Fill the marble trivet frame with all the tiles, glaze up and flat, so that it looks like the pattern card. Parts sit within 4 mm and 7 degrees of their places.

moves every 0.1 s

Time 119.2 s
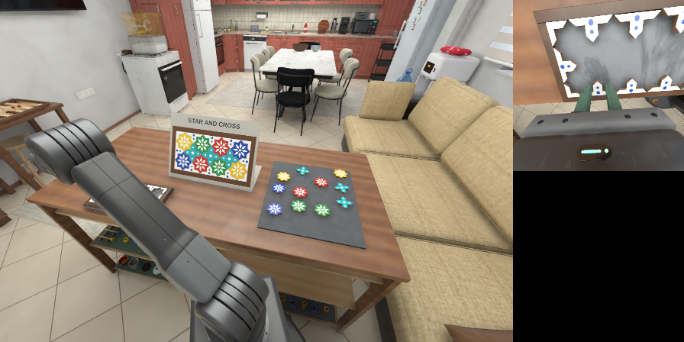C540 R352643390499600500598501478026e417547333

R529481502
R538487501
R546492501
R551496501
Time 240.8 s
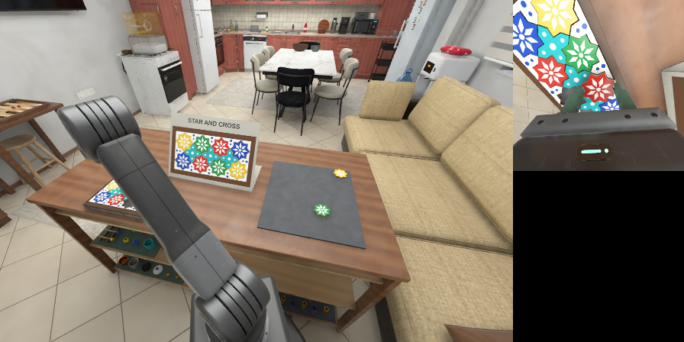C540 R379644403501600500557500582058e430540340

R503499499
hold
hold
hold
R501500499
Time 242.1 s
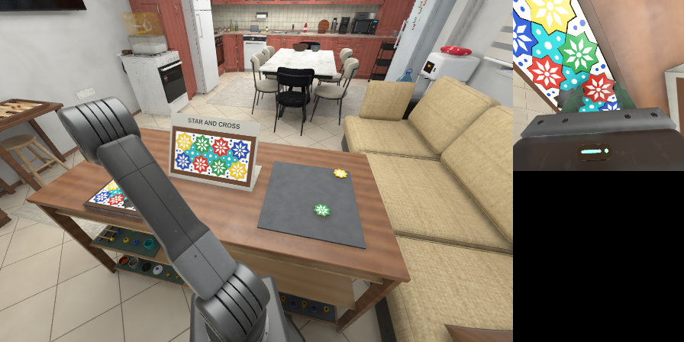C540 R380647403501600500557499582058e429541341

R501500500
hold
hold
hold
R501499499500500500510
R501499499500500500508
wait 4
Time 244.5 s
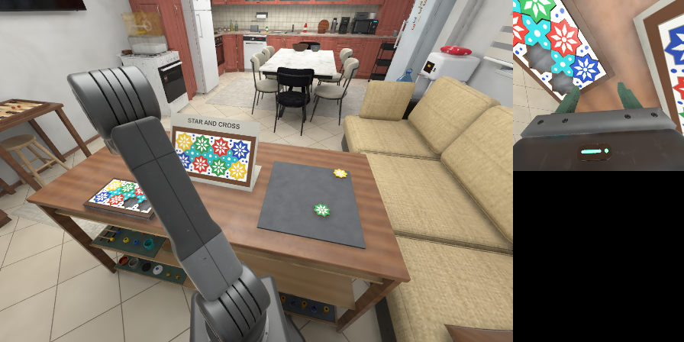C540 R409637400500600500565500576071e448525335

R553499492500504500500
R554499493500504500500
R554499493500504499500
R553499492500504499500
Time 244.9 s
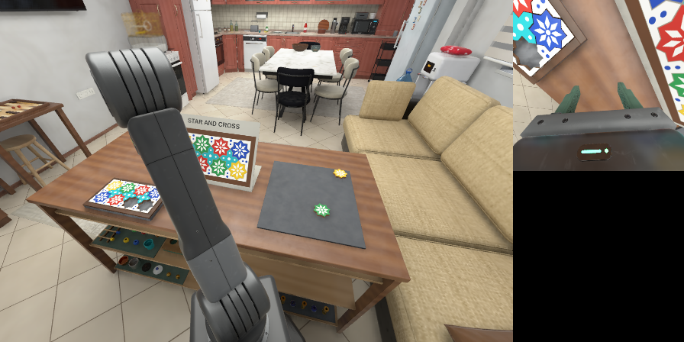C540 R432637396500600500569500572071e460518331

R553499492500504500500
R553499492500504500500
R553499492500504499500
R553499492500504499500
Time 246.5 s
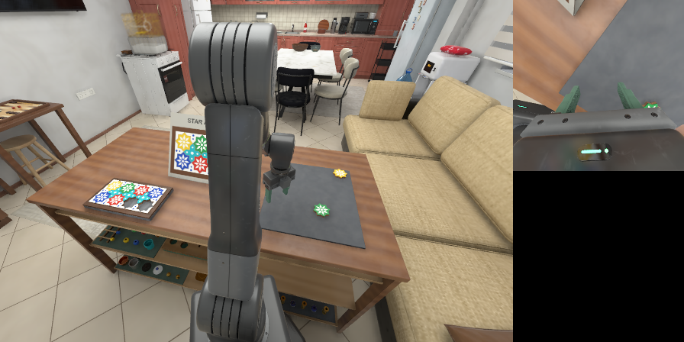C540 R526637384499600501585501553071e498511326

R553502493500504499500
R553504493500504499500
R553507494499504499500
R552509494499504499500
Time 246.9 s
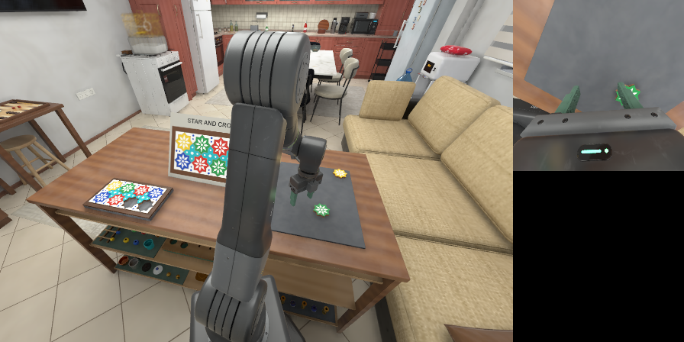C540 R549639381499600500588501547071e509514330

R546511494500504499500
R537512495500504499500
R527510497500503499500
R518507498500502499500
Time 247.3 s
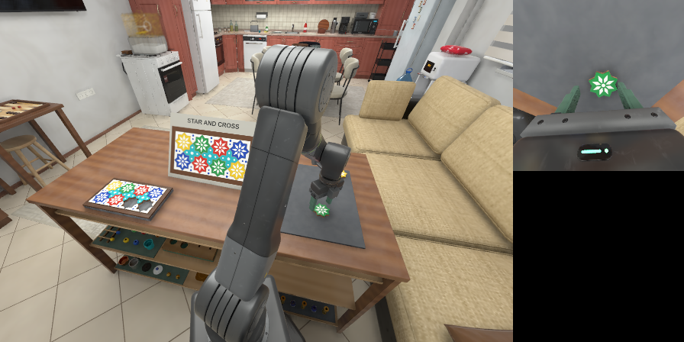C540 R565644379499600500591501542071e519519334

R508503499
hold
hold
hold
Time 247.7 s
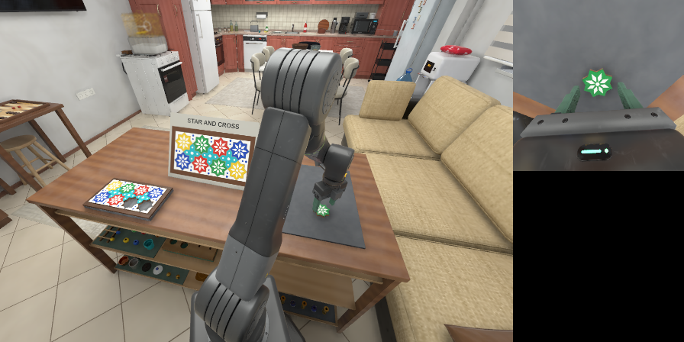C540 R568645378500600500591500542071e520520335

hold
hold
R498500500
hold
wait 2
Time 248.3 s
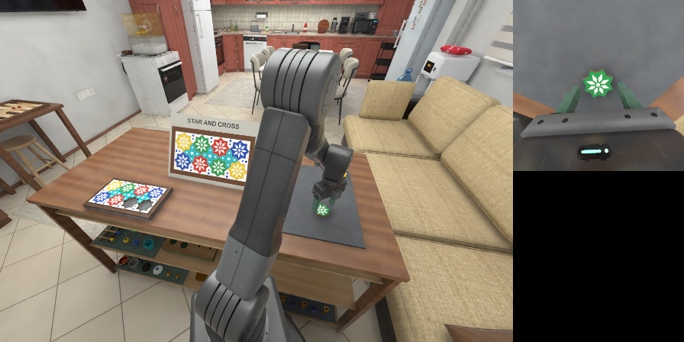C540 R567645379500600500591500542071e520520335

R499503500
R498507500
R498509499
R499508499
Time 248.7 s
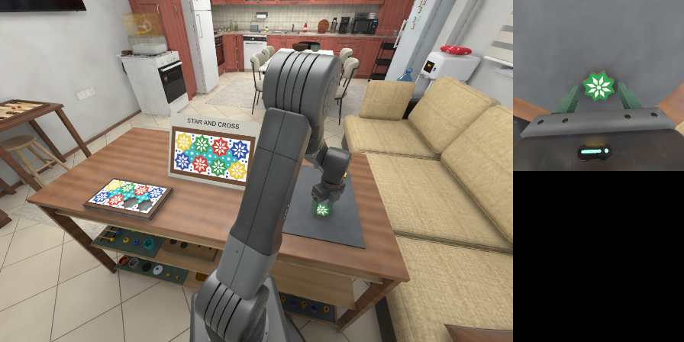C540 R567648379500600500591500542071e521521337

R500506500
R500503500
R499501499
hold
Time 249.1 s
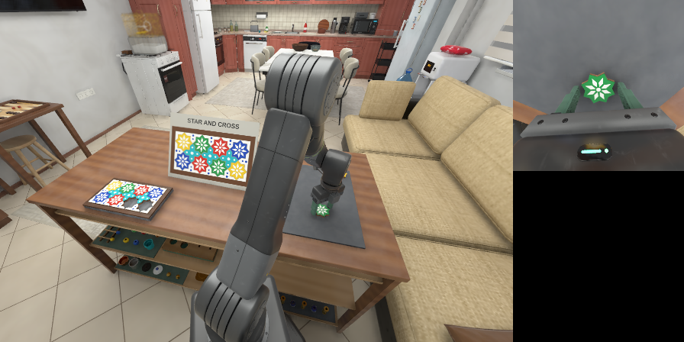C540 R567650379500600500591500542071e522522338

R499499499500500500477
hold
hold
hold
hold
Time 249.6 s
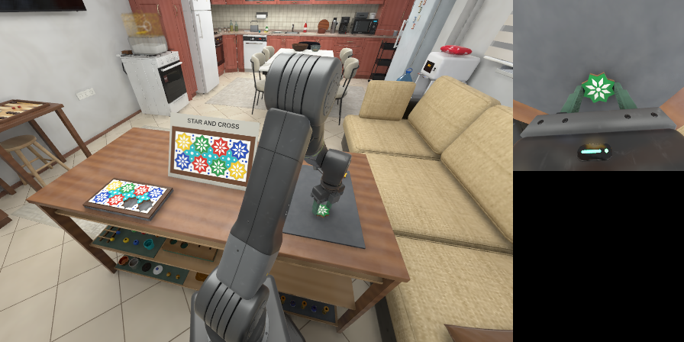C540 R567650379500600500591500542059e522521338

hold
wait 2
R500491500
R498482500
R490476500500501500500
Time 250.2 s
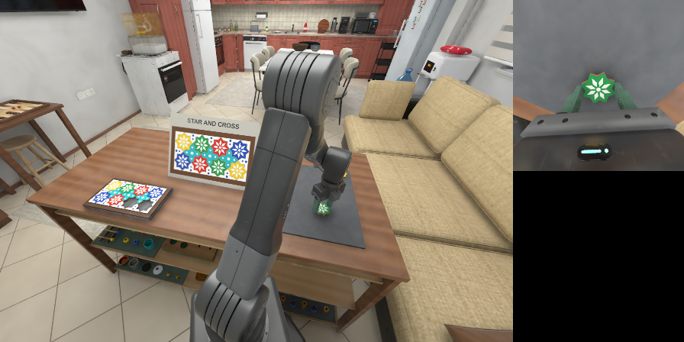C540 R567646379500600500591500542058e520520336

R481475500
R470480500500502500500
R461486501
R453493501500502500500
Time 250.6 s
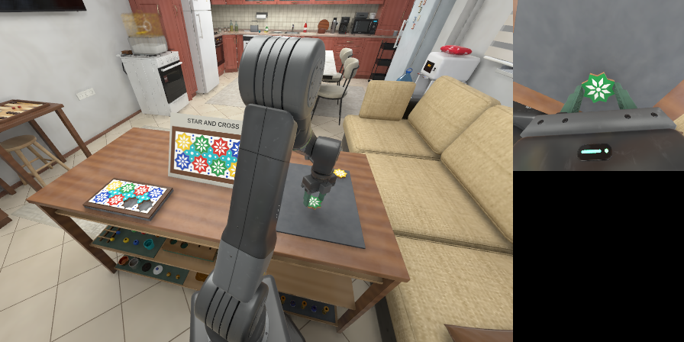C540 R555638379500600500592500539058e511515329

R448498501
R446499502500502501500
R446499502500502501500
R446500501500502501500
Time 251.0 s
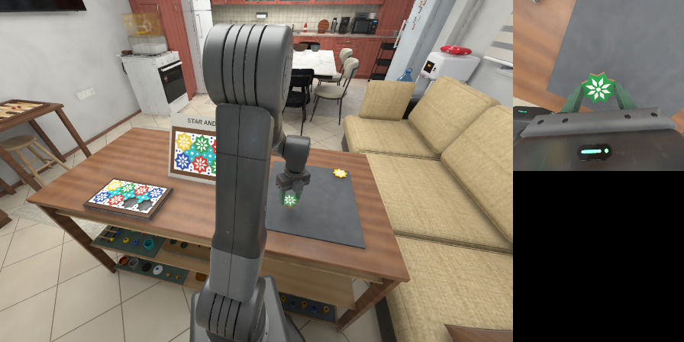C540 R532637380500600500593500537058e500511325

R446500501500502501500
R446499502500502501500
R445499502501502500500
R445500502501502501500
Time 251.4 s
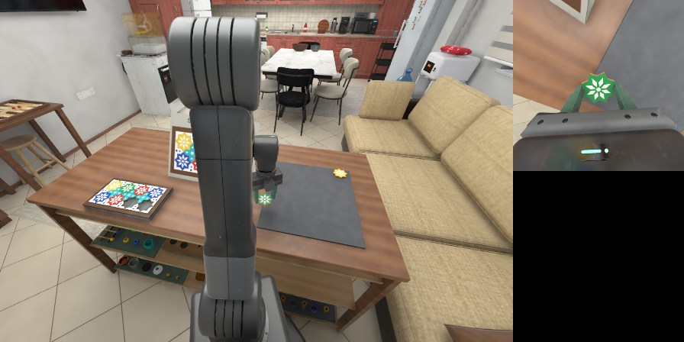C540 R508637381500600500594500534058e491510321

R446500502500502501500
R446499502
R446499502500502501500
R446500502
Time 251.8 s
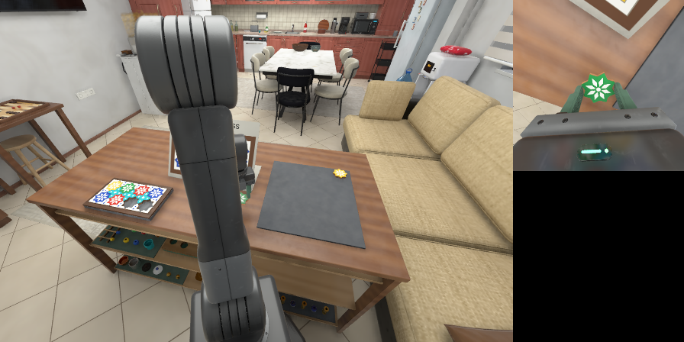C540 R484637382500600500595500531058e483510320

R446500502500502501500
R446499503500502501500
R446499503500502501500
R446500503500502501500
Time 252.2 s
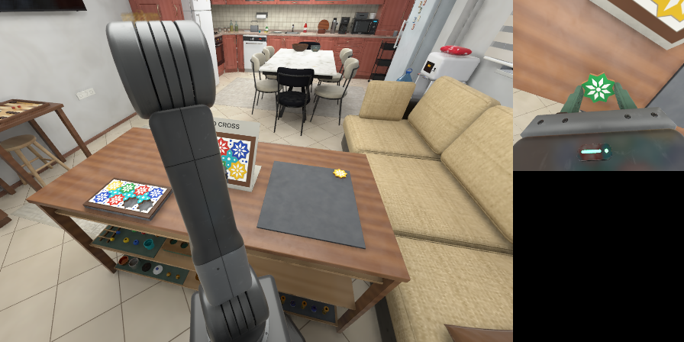C540 R460637383500600500596500528058e474511321

R446500502500502501500
R446500502500502501500
R446499502500502501500
R446500503
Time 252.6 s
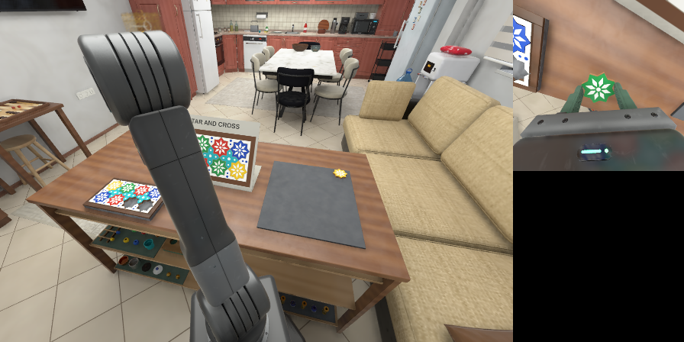C540 R437637384500600500597500525058e464514323

R446500503500502501500
R446500502
R446499502500502501500
R447501502
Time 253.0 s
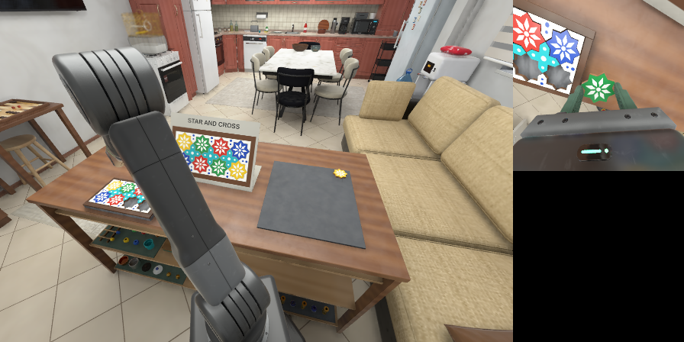C540 R413637385500600500597500522058e452519326

R447503502500502501500
R447506502500502501500
R449507502500502500500
R455508502500502500500
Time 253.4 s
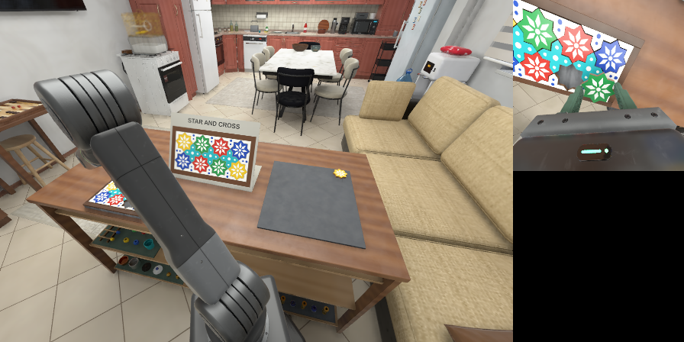C540 R389640386500600500598500519058e438527329

R463509501500502501500
R474507501
R483505500
R492502500
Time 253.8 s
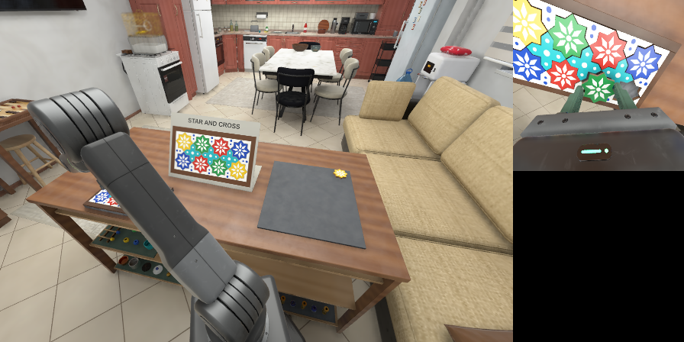C540 R376643387500600500598500518058e430534331

hold
hold
hold
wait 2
R502498499
